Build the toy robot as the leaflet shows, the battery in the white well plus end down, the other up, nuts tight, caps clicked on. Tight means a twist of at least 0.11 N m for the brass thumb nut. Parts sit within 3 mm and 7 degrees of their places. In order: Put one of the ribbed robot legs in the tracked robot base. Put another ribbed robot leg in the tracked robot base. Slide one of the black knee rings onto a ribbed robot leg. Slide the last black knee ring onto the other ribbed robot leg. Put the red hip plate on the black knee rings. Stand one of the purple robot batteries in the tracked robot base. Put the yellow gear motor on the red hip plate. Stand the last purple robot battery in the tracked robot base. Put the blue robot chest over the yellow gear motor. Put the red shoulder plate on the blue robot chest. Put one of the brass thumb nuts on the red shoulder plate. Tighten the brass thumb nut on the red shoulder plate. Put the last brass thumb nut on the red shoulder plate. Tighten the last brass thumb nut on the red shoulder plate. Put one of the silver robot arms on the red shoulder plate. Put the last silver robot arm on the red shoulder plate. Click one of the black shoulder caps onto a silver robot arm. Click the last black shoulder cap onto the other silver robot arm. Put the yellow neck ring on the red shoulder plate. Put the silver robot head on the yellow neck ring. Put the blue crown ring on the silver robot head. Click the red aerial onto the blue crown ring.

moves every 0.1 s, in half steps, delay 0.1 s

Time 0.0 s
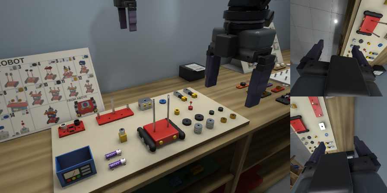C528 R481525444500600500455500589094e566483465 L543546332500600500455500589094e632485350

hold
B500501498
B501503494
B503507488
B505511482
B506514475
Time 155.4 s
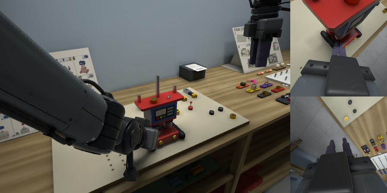C528 R585551382505599491505509599027e640436404 L501594354530566569592500461002e459484271

R488604521506500505500
R488602521506500505511
R488602518507500503500
R487600519507500503500e447560491
R490588517505500504500e453552489
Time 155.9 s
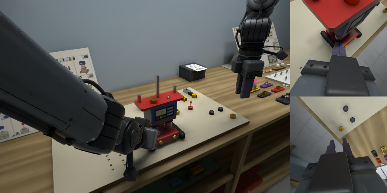C528 R582580388502600497505503600028e628452403 L501594354530566569592500461002e459484271

R495572511505500504500e462542485
R500542503
hold
R501500502
R500500500
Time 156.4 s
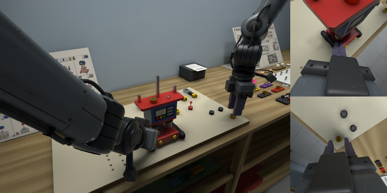C528 R581596390500600500505500600038e620461401 L501594354530566569592500461002e459484271

hold
hold
hold
R500516500
R500532500500502500500
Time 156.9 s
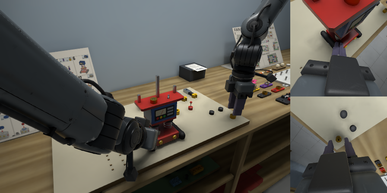C528 R581597390500600500505500600038e620461401 L501594354530566569592500461002e459484271

R499530498
R502520499
R503510500 L500510497
R502504499
hold
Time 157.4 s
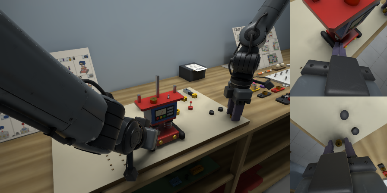C528 R581603390500600500506500600038e616466398 L501594355530566569592500461002e459484271

R500500500500500500474
hold
hold
R502500499
hold
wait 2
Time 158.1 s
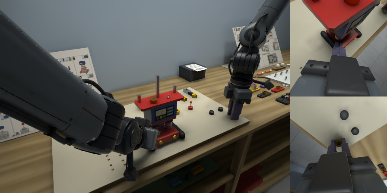C528 R581603390500600500506500600021e616466398 L501594354530566569592500461002e459484271

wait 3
R495476496500498500500e520490500
R485452493500496500500e532478507
R465442488500490500500
R440438481500484500500
R429438477499480498500
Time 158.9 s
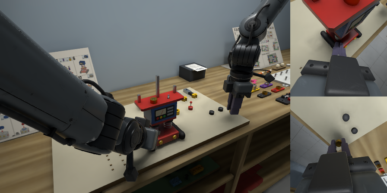C528 R577594389500600500501500600020e620462400 L501594354530566569592500461002e459484271

R428440475499480498500
R426442472500480500500
R427442473500480500500e456496521
R427442473500480500500e447496523
R427442476500480500500e444498518
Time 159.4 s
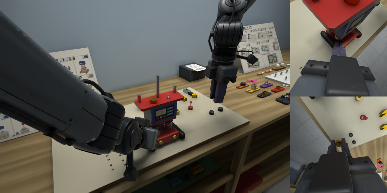C528 R556577382500600500482500598020e613460405 L501594354530566569592500461002e459484271

R427442473500480500500e439500514
R427442473499480498500e430502513
R423448471499480498500e421504510
R419458472500478500500e414506503
R414474468500476500500e407508493 L499508496
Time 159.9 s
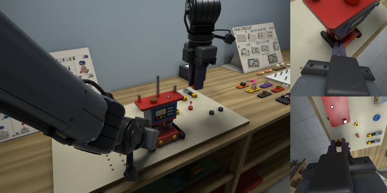C528 R535561375500600500463500593020e595460410 L501594355530566569592500461002e459484271

R415490470500476500500e406510486
R435512475500482500500e430512481
R462526485500490500500
R483520493 L500510497
hold
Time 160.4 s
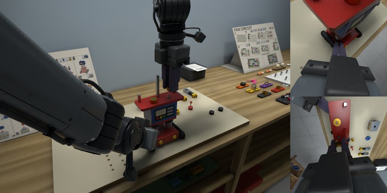C528 R516560368500600500447500585020e574462406 L501594354529566569592500461002e459484270

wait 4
L499508496
hold
hold
hold
R502504499 L498510497
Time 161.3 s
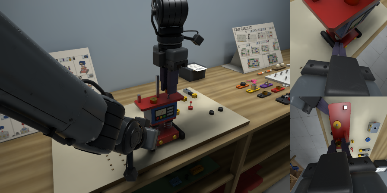C528 R515561368499600500447500585020e574463406 L501594354530566569592500461002e459484271

R502508499
R499510498 L499510496
R499510498
R500512500
R500512500
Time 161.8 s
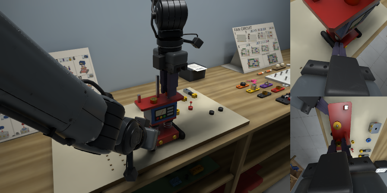C528 R515564368500600500447500585020e573464405 L501594354530566569592500461002e459484271

R500510497
R502508499
hold
hold
R500500500500500500490
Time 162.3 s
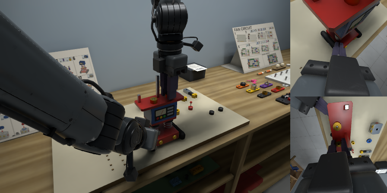C528 R515565368499600500447500585020e573464404 L501594354530566569592500461002e459484271

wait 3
R500500500500546500500
R500502500500592500500
R500502500500606500500e532536470
R500502497500608500500
R500502497500608500500
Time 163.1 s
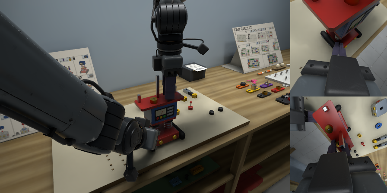C528 R515565368500600500499500600020e578470400 L501594354530566569592500461002e459484271

R500502497498608501500e526530464
R500502497498608501500
R500502497498598501510
R500502497498556501507
R500502497498506501500
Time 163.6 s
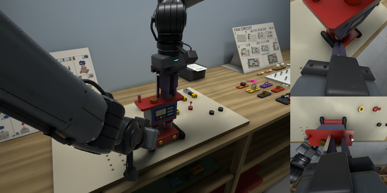C528 R515565368500600501585500553020e586479389 L501594355530566569592500461002e459484271

R500502497500454500500
R499502498500412500500e476472539
R498500501500396500500
R501498502500396500500
R503500498499396498500e471466535
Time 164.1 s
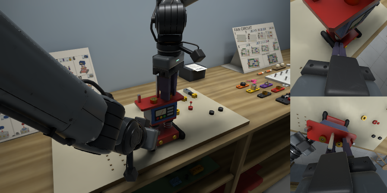C528 R515566368499600501549500587027e582475395 L501594355530566569592500461002e459484271

R500500497500396500500
R498500501500396500500
R503500500500404500487e466466529
R500498500500444500500
R500500500500494500500
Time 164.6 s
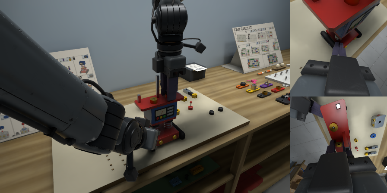C528 R515566368499600500455499589027e574465404 L501594354530566569592500461002e459484271

R500500497499548498500 L499508496
R500500500500588500500
R502500499500602500500
R502500499500606500500e531532468
R500500497498606501490
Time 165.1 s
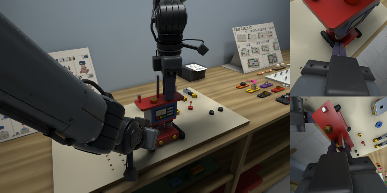C528 R515566368500600500502500600020e579471400 L501594354530566569592500461002e459484270

R500500497498604501500 L500510497
R500500497500604500500e525530463
R500500497498598501510
R500502497498558501507
R500502497500506500500
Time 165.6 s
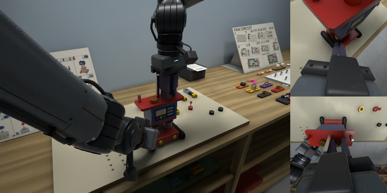C528 R515566368500600500585500553020e586479389 L501594355530566569592500461002e459484271

R500502497500452500500 L498508497
R500502497500412500500e478474538
R497498500500398500500
R498498501500396500500
R502500499500394500500e472466537 L499508496
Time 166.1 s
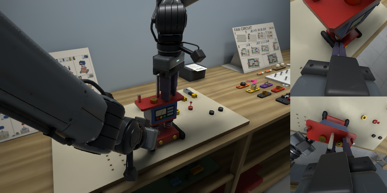C528 R515566368500600501550500587027e582475395 L501594355530566569592500461002e459484271

R502500499500394500500
R500500500500396500500 L498510497
R500500500499404498487e467466526
R500500500500444500500
R501500502500494500500 L499510496
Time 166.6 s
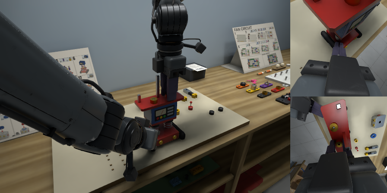C528 R515566368500600500455500589027e574466404 L501594355530566569592500461002e459484271

R503500498499548498500
R500500500500588500500
R500500500500602500500e530532474
R499500498500606500500 L499508496
R499500498500606500490 L498508497
